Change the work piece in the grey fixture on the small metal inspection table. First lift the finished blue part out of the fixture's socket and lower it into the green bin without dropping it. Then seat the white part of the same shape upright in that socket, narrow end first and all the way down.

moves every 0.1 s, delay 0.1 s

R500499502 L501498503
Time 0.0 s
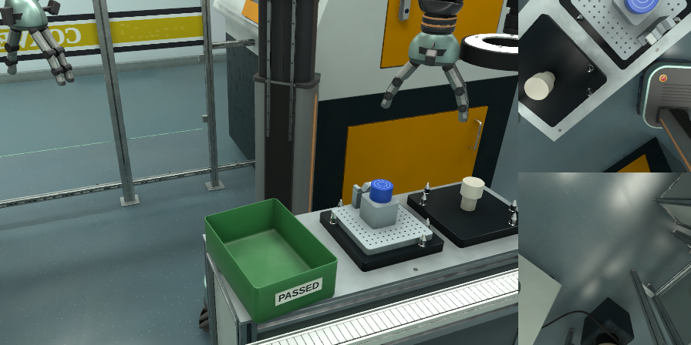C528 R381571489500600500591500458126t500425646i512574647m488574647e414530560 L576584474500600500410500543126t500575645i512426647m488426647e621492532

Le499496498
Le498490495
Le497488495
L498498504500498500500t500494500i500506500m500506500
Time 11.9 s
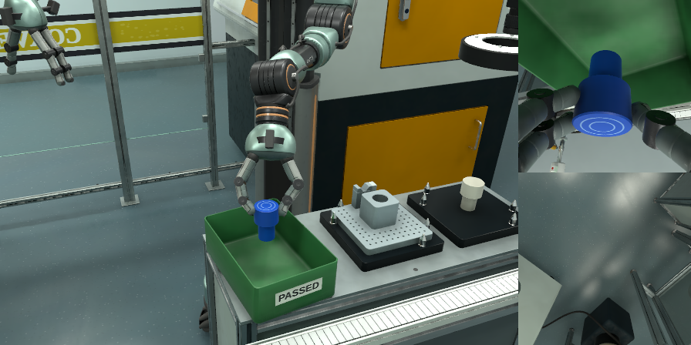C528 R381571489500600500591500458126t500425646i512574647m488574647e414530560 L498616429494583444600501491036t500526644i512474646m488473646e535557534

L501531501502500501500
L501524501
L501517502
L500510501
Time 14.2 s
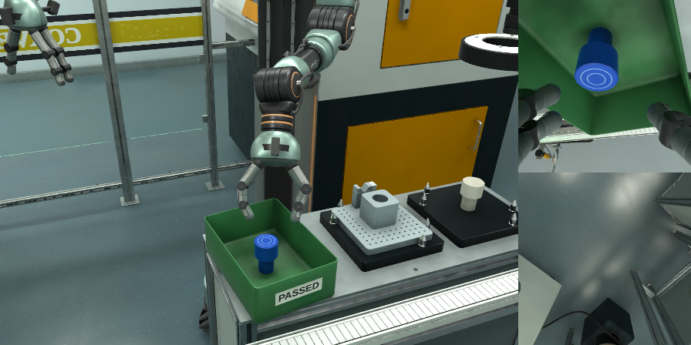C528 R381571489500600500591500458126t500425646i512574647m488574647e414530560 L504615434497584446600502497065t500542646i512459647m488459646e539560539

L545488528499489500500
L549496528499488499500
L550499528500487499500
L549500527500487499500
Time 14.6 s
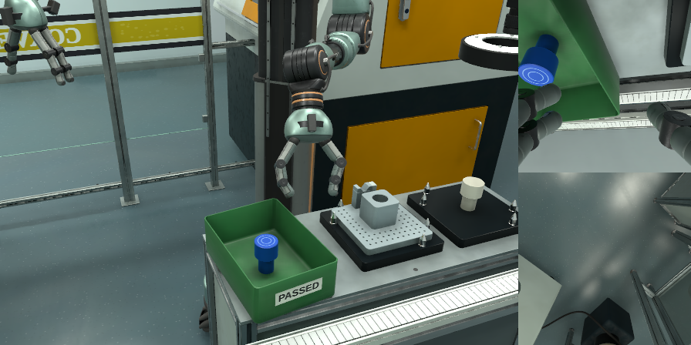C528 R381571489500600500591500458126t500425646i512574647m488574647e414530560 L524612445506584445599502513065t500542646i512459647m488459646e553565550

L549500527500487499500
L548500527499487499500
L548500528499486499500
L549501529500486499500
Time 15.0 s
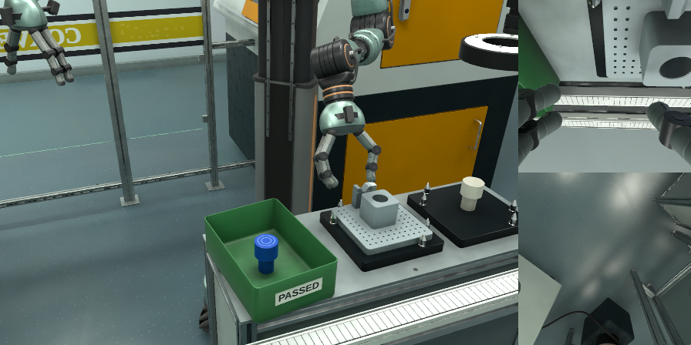C528 R381571489500600500591500458126t500425646i512574647m488574647e414530560 L544613457517583447595501532065t500542646i512459647m488459646e570565559

L548500527500486500500
L549500527500486500500
L549500528500487499500
L549500528500487499500
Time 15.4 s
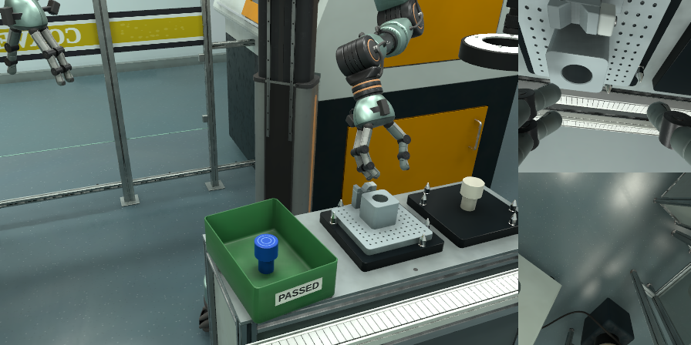C528 R381571489500600500591500458126t500425646i512574647m488574647e414530560 L565613468527583451587501549065t500542646i512459647m488459646e589558565

L549500528499487499500
L549500528499488499500
L548500528500489499500
L543499524500490500500
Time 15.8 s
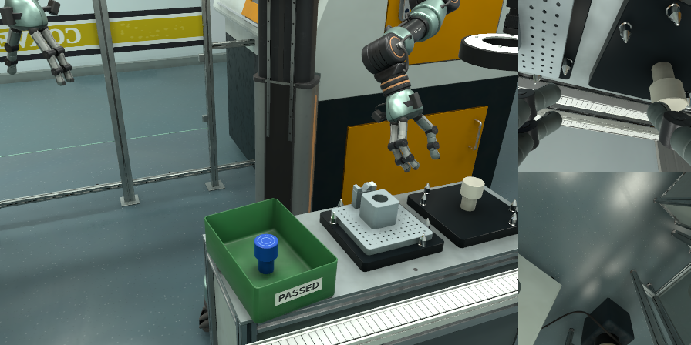C528 R381571489500600500591500458126t500425646i512574647m488574647e414529560 L586614479536582456577500564065t500542646i512459647m488459646e609543567

L536499521500492500500
L528499517500494500500
L519499512500496500500
L509499506
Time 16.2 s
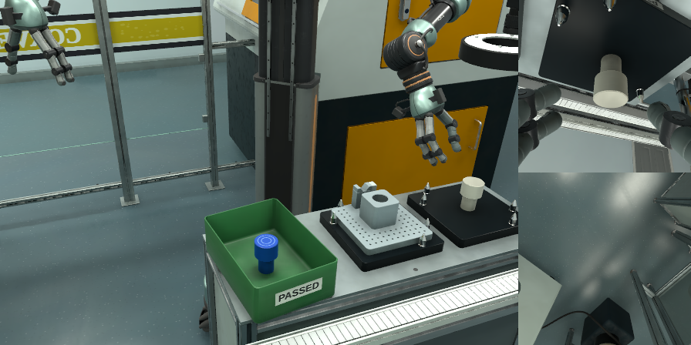C528 R382571489500600500591500458126t500425646i512574647m488574647e414529560 L597614485539582459572501570065t500542646i512459647m488459646e619531565

hold
hold
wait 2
L500498502
hold
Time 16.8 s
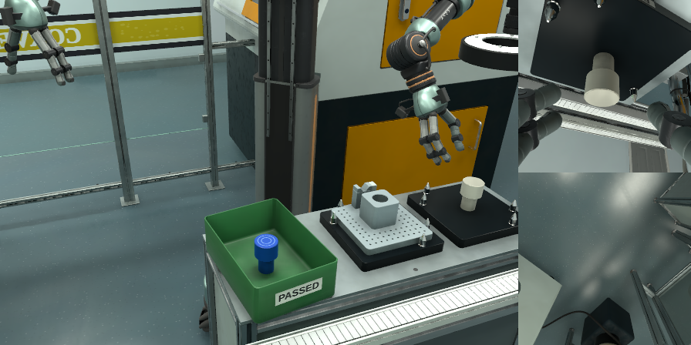C528 R381571489500600500591500458126t500425646i512574647m488574647e414529560 L599614486540582459571501571065t500542646i512459647m488459646e620528563

hold
L499499502
hold
hold
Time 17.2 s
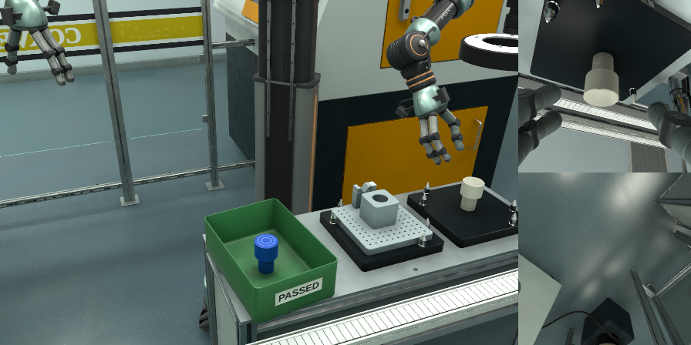C528 R381571489500600500591500458126t500425646i512574647m488574647e414529560 L598614486540582459571500571065t500542646i512459647m488459646e620528564

L505506495t500497500i500502500m500502501
L511515488500500499500t500489499i500508499m500508500
L516523482t500497500i500502500m500502500
L517525481t500488498i500510499m500510499
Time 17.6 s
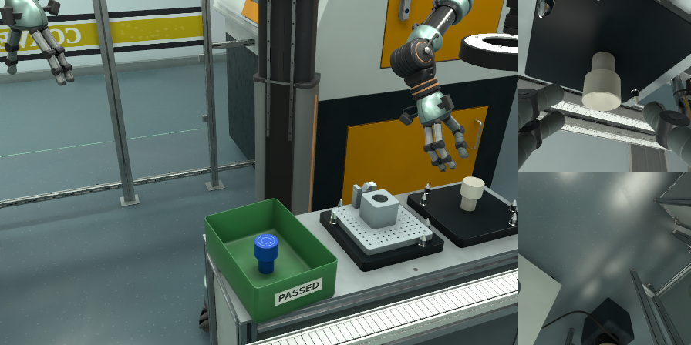C528 R381571489500600500591500458126t500425646i512574647m488574647e414529560 L602619481541582460571500571054t500535645i512464646m488464647e616534565

L515521484t500503500i500499500m500499500
L512515489i500499500m500499500
L508508493
L505505496
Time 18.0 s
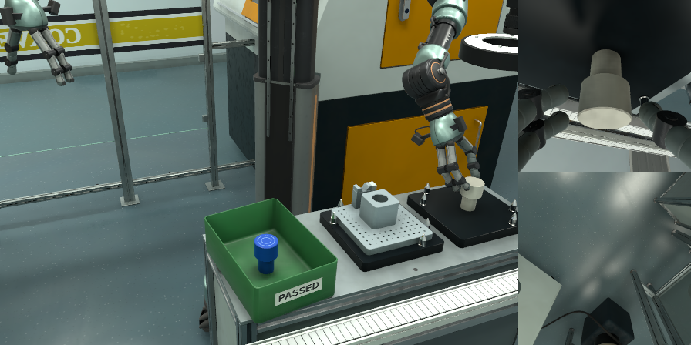C528 R381571489500600500591500458126t500425646i512574647m488574647e414529560 L608627476541582460571500571056t500537645i512464647m488464646e611540564

L502501499
hold
hold
Lt500492500i500508500m500508500
Lt500488500i500512500m500512500
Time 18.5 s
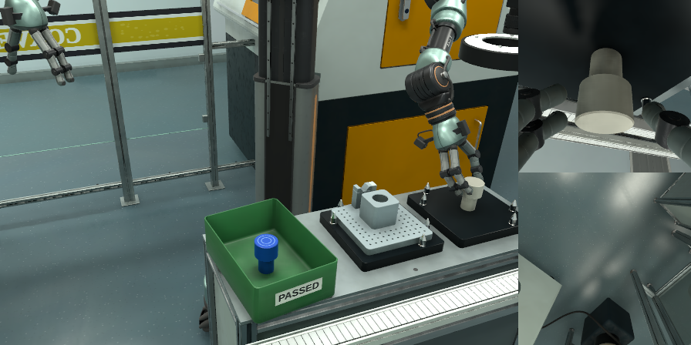C528 R381571489500600500591500458126t500425646i512574647m488574647e414529560 L608628475541582459571500571057t500538645i512464647m488464646e611541563

Lt500488500i500512500m500512500
Lt500498500i500502500m500502500
Lt500491497i500506498m500507498
Lt500481494i500513496m500514496
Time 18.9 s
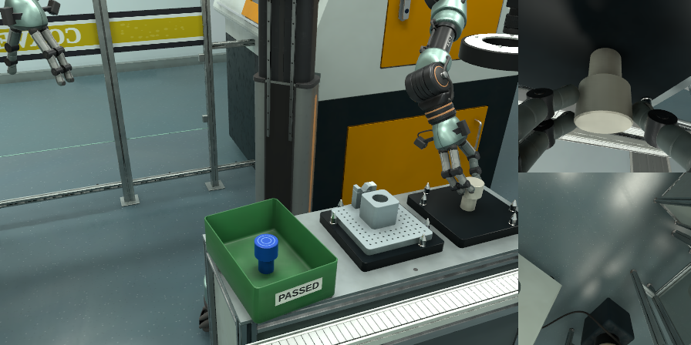C528 R381571489500600500591500458126t500425646i512574647m488574647e414529560 L608628475541582459571500571039t500529646i512473647m488472647e611541563

Lt500475491i500518494m500519494
Lt500477491
L499496501t500475490i500520494m500522493
L499490501t500478492i500518495m500520494
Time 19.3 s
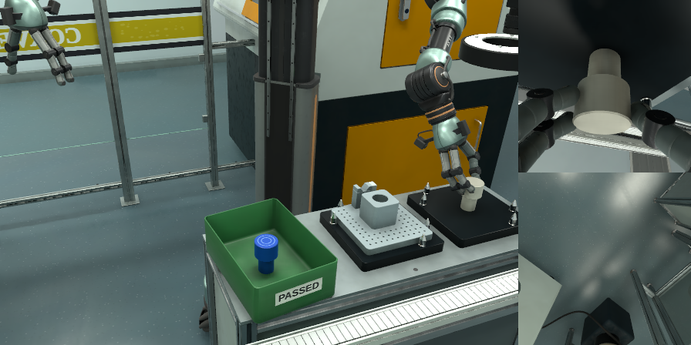C528 R381571489500600500591500458126t500425646i512574647m488574647e414529560 L608628475541582459571500571036t500526645i512474646m488472646e611541563

L497484501500501500500t500484495i500514497m500516496
L492480501500502500500
L483476501500506500500t500482494i500515496m500517495
L475473502500511500500t500479493i500517495m500519495
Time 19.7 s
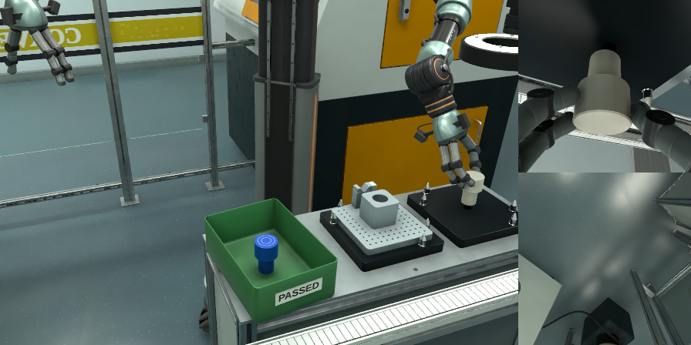C528 R381571489500600500591500458126t500425646i512574647m488574647e414529560 L607623475540582459572500570036t500526645i512474646m488472646e614537562

L470474501500515501500t500477491i500518494m500521494
L465475499501518501500t500475491i500519494
L464479495501519501500m500522493
L464483492501520501500
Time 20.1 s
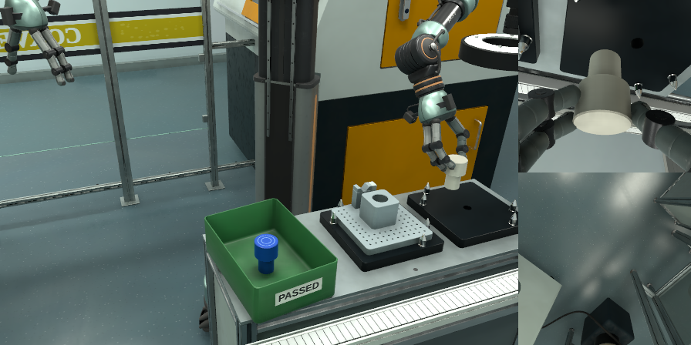C528 R381571489500600500591500458126t500425646i512574647m488574647e414529560 L593612474529583452586500551036t500526645i512474646m488473646e620528559

L464488489500520501500
L465492487500520501500
L464495485500520501500
L463496483501520501500
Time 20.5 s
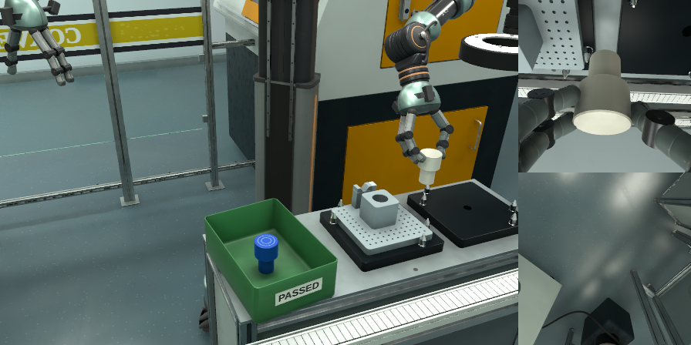C528 R381571489500600500591500458126t500425646i512574647m488574647e414529560 L578608469513583446597501525036t500526645i512474646m488473646e616533559

L463498482501519501500
L464498483500518501500
L468500485500515501500
L476501489500510501500
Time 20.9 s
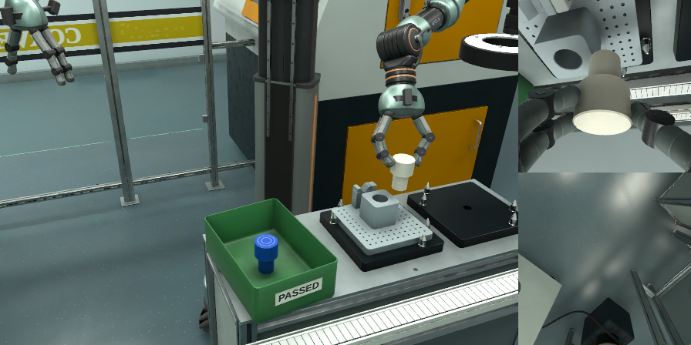C528 R381571489500600500591500458126t500425646i512574647m488574647e414529560 L563607461498584446600502499036t500526645i512474646m488473646e607544558

R500499502 L483503493500506500500
L490505498
L495504500
hold
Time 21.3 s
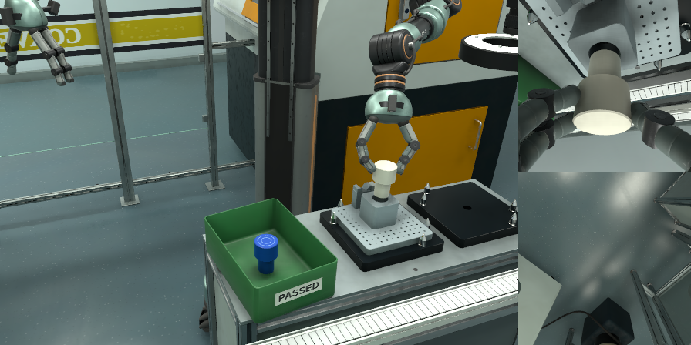C528 R381571489500600500591500458126t500425646i512574647m488574647e414530560 L556610458494584446600502491036t500526645i512474646m488473646e600550557

L500499501
hold
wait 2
L501499502499500499500
L501501503
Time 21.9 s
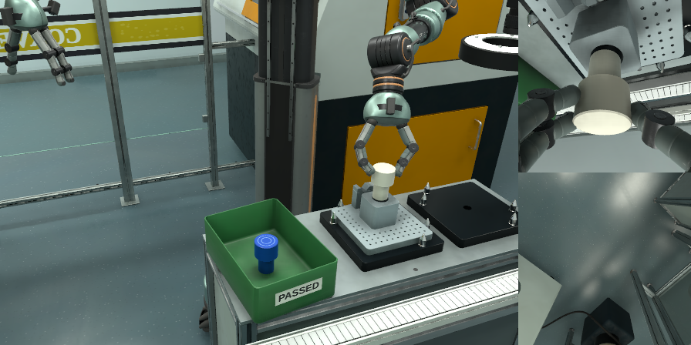C528 R381571489500600500591500458126t500425646i512574647m488574647e414530560 L556610458494584446600501491036t500526645i512474646m488473646e600550558

L500503503
L500504502
L500505501
L500505501
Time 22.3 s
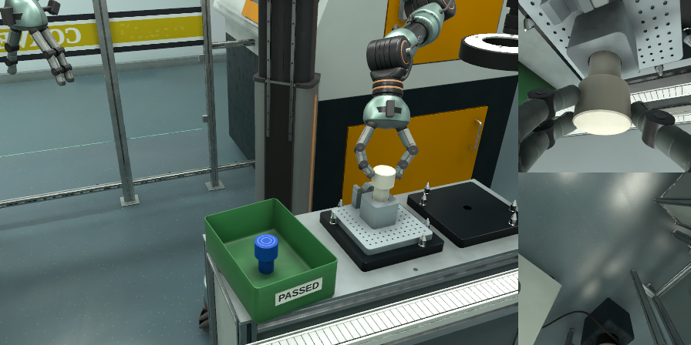C528 R381571489500600500591500458126t500425646i512574647m488574647e414530560 L556612458494584446600501491036t500526645i512474646m488473646e599551559

L499504501500500499500
L500504501
L500505502
L500505502
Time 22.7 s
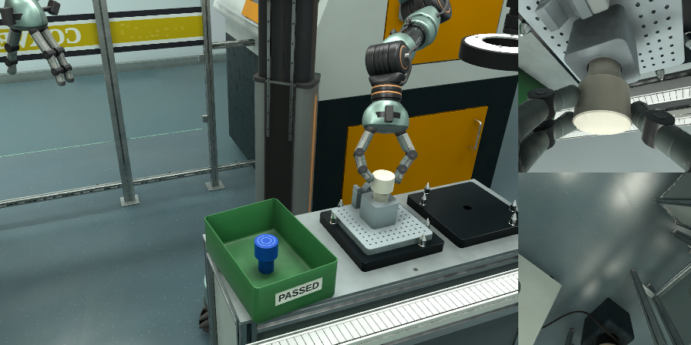C528 R381571489500600500591500458126t500425646i512574647m488574647e414530560 L556615458495584446600500491036t500526645i512474646m488473646e597553559

L500504501
L500504501
L500505502
L500505502
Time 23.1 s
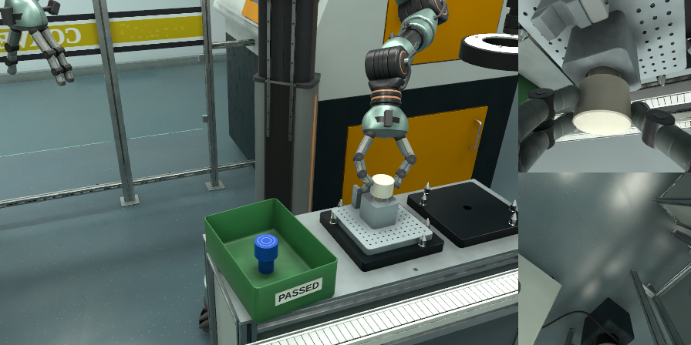C528 R381571489500600500591500458126t500425646i512574647m488574647e414530560 L556617458495584446600500491036t500526645i512474646m488473646e595554560

L500504501
L500504501
L500504501
L500503501
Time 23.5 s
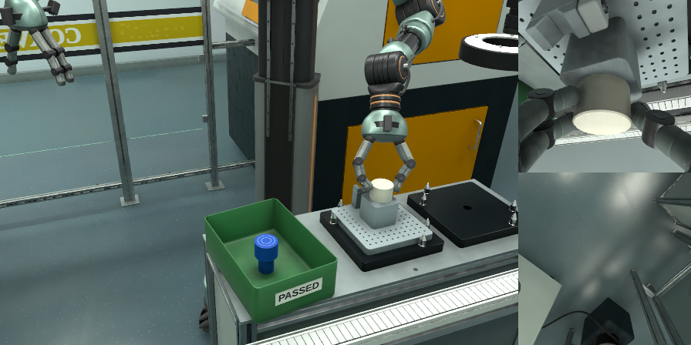C528 R381571489500600500591500458126t500425646i512574647m488574647e414530560 L556620458495584446600500491036t500526645i512474646m488473646e594555560

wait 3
Lt500481494i500514496m500517495
L500500502t500494498i500505499m500506499
Lt500501500i500499500m500499500
Lt500502500i500498500m500498500
Lt500503500i500497500m500497500
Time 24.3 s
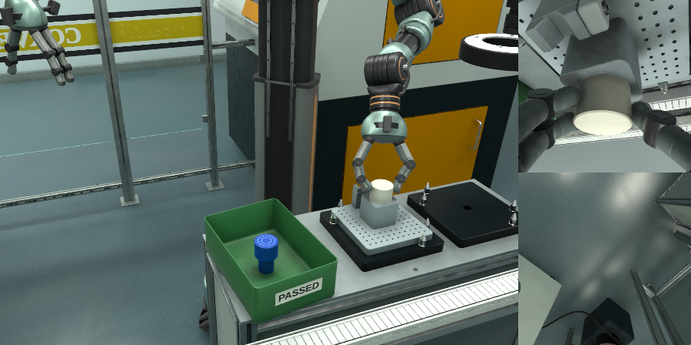C528 R381571489500600500591500458126t500425646i512574647m488574647e414529560 L556620458495584446600500491039t500528645i512473646m488471647e594555560

L500498502t500503500i500496500m500496500
L501492506t500512500i500488500m500488500
L501484510t500519500i500481500m500482500
L502476516m500486500
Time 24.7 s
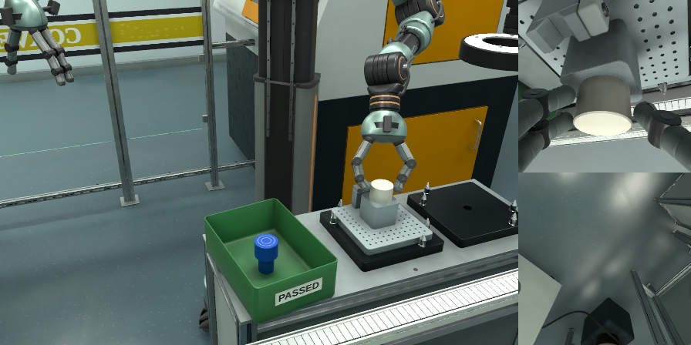C528 R381571489500600500591500458126t500425646i512574647m488574647e414530560 L556618459495584446600500491054t500536645i512465646m488464647e597553561

L502470520
L503462525m500497500
L503458528
L502464525
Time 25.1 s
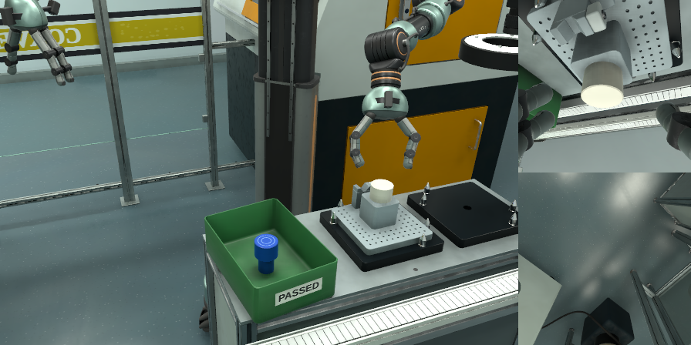C528 R381571489500600500591500458126t500425646i512574647m488574647e414530560 L557607466495584445600500491079t500549645i512453646m488453647e607545562

L501474518
L500486509
L499494504
hold
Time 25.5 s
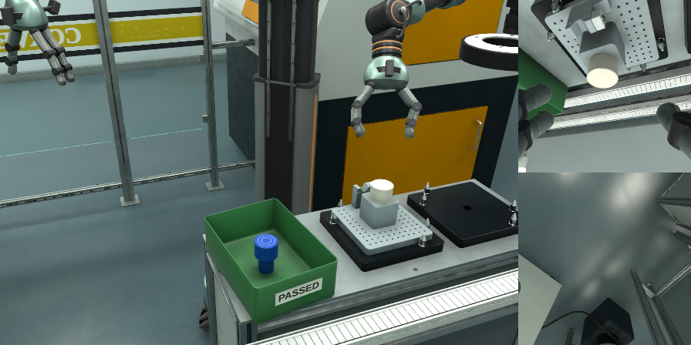C528 R381571489500600500591500458126t500425646i512574647m488574647e414529560 L558596474495584446600500491079t500549645i512452646m488452647e619527556

hold
hold
hold
hold
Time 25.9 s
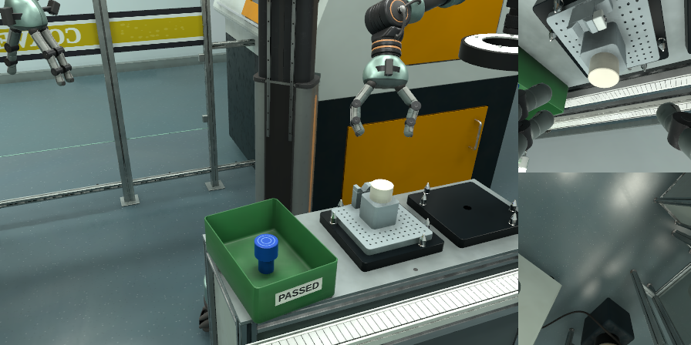C528 R381571489500600500591500458126t500425646i512574647m488574647e414529560 L558596474495584446600500491079t500549645i512452646m488452647e620527556

hold
hold
hold
hold
